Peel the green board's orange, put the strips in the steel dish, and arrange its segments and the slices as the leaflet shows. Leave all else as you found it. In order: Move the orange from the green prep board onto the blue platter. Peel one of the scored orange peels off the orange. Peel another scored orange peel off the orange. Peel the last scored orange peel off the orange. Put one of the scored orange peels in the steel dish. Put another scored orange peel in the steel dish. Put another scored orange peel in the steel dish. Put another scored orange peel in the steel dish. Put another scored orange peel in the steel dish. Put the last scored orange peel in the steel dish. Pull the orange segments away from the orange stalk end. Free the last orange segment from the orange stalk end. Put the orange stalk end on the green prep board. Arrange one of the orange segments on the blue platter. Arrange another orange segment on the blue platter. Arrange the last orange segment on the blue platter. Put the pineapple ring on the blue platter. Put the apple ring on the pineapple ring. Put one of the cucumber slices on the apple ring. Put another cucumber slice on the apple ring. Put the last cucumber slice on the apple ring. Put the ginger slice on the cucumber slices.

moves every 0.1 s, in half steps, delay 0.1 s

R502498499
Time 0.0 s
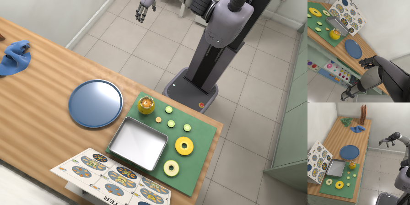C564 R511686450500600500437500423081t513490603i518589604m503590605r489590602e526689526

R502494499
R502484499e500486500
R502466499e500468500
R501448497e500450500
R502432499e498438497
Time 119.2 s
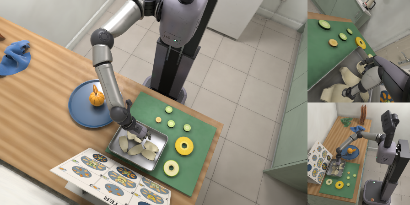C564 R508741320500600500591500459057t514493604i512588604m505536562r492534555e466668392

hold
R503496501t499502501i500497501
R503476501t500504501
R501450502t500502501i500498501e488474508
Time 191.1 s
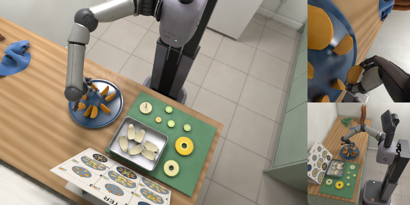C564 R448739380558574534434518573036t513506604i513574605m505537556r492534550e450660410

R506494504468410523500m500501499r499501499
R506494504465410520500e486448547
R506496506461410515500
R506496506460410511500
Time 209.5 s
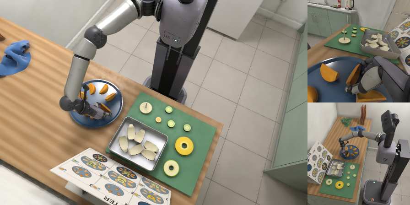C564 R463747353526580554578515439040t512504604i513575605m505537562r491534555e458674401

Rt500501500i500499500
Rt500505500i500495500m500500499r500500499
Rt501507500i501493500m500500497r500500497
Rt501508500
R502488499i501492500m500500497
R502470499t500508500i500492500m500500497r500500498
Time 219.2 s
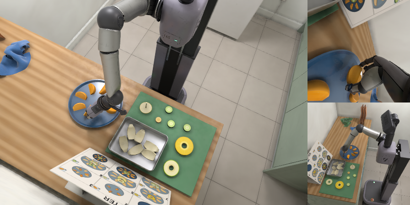C564 R452740346479589541421509440037t513506604i512574605m505537554r491535549e476640390

R506496498466594494500
R506496498466594499500
R508498499467594502500
R508498499466594507500
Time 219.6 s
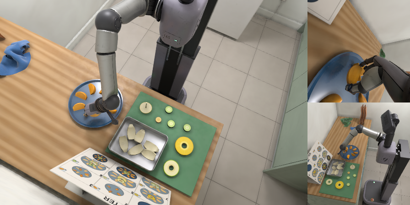C564 R453740345503596527401506491037t513506604i512574605m505538554r491536549e474644390

R511498501468594513500
R511498501470594516500e520516483
R513496500473594520500
R512496498474594523500
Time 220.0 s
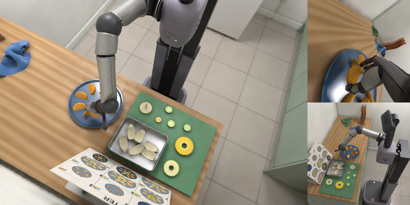C564 R455740344507599510406503533037t513506604i512574605m505538554r491536549e475646389

R514498497477594525500
R514500497480594528500
R516504497482590529500
R513512496485582526500
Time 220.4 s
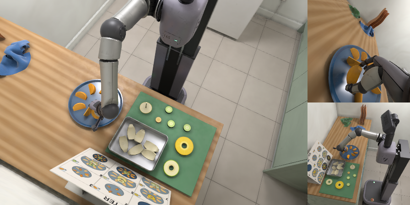C564 R456740343495600496433500574037t513506604i512574605m505538554r491536549e479650386

R511514496490562520500
R508512499494538513500
hold
hold
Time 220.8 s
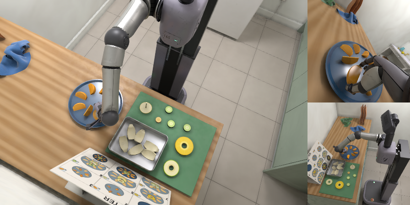C564 R457742342482598494465499594037t513506604i512574605m505538554r491536549e482657384

hold
hold
R502510499
R502522499
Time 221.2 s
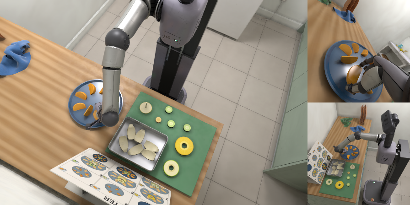C564 R457743343480598494468499595037t513506604i512574605m505538554r491536549e482658383

R504530501
R508530504
R510524505
R512520504
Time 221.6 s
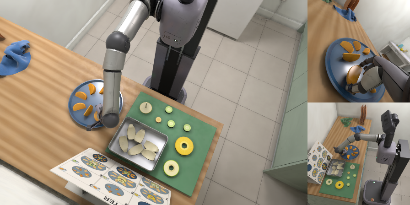C564 R458747343480598494468499595037t513506604i512574605m505538554r491536549e482661383

hold
hold
hold
hold
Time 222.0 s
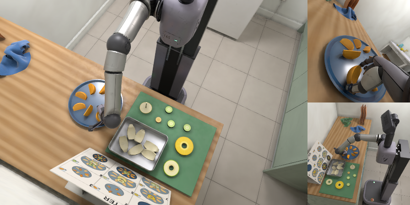C564 R459749343480598494468499595037t513506604i512573605m505538554r491536549e483663383

hold
Rt500503500i501496500
Rt500499500i500501500
Rt500498500i500502500
Rt500497500i500503500
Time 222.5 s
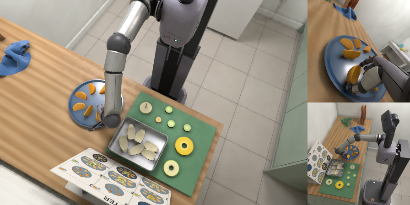C564 R459749343480598494468499595037t513506604i513574605m505538554r491536549e483663383

Rt500496500i500503500
Rt500493500i500505500m500499502r500499502
Rt500493500i500503500m500499505r500499504
Rt500492500i500502500m500500505r500499504
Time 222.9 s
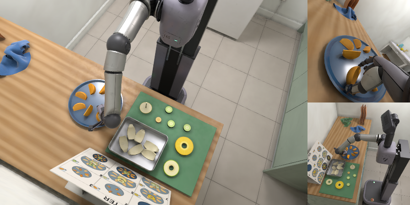C564 R459749343480598494468499595041t513504605i513578605m505537554r491535549e483663383

Rt500491499m500500505r500499504
R504500499m500500504r500499503
R504494499t500490498
R504478499t500490498m500500502
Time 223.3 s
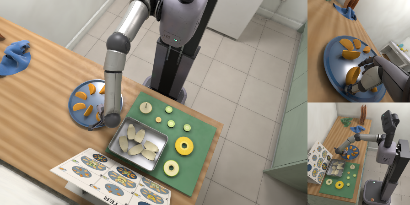C564 R458749343480598494468500595044t513502605i513580605m505537560r491534554e483663383

R502458499t500490498
R502438499t500492498
R497430505497486503500t500501500e496424512
R492438509493460504500t500505501r500500501e500404519
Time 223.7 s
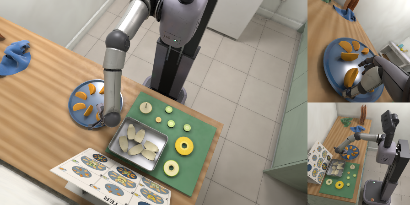C564 R459744343480598494467500595053t513493603i513580605m505537562r491533555e482658383

R485456513488434508500t500506501
R480474515486416509500
R478486516484408509500
R478494516484404508500
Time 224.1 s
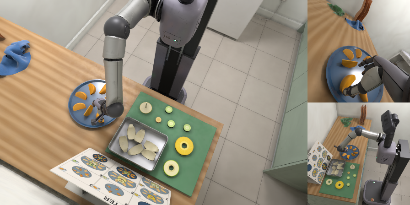C564 R456737344480597483444503582048t513498604i513580605m505537562r491533556e482644386

R478496516483402506500
R478498516482402502500
R478498516483402499500
R478500516484404497500
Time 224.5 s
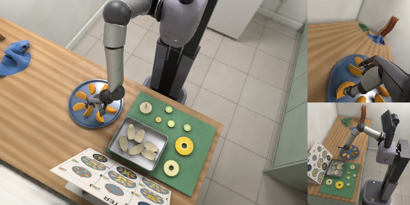C564 R452736345489593466410505544048t513498604i513580605m505537562r491533556e482632391

R480502515485404494500
R480502515484404490500
R479502513484402489500
R476500510483400487500
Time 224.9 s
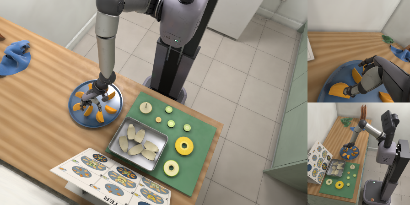C564 R449736347511590458401509494048t513498604i513580605m505537562r491533556e474628399

R473498507483400487500
R472498505485400486500
R471502508485404488500
R467510509488412489500
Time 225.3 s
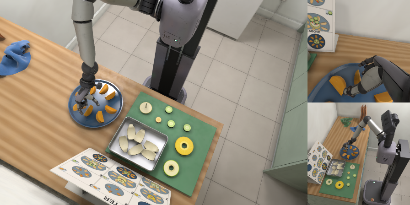C564 R447736348540584465419515444048t513498604i513580605m505537562r491533556e451636420

R466514511489428493500
R470510510
R479504507496478499500
hold
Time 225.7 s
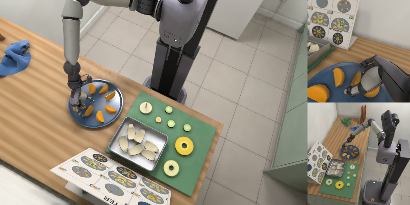C564 R444738349556580481449515415048t513498604i513580605m505537562r491533556e440654436

hold
hold
hold
R502512499t500499500i500501500
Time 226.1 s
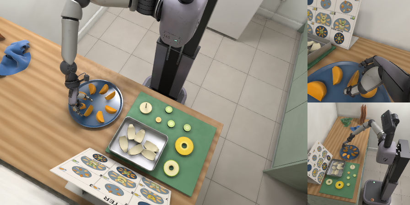C564 R443738350557580482452515413048t513498604i513580605m505537562r491533556e440656437

R503526501502500499500
R503534501i500501500
R503536501
R502532499
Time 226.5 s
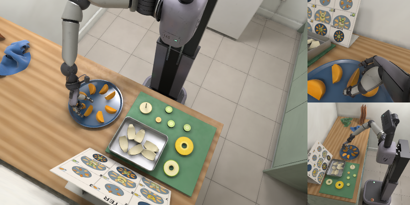C564 R443742350557580483452515414049t513497604i512581605m505537562r491533556e440658436

R503530501
R502520499
hold
hold
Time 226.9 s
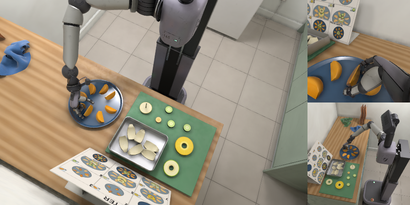C564 R443746350557580483452516414049t513497604i512582605m505537562r491533556e440662435

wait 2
Rt500505500i500496500
Rt500506500i500495500
Rt500506500i500495500
Rt500505500i500495500
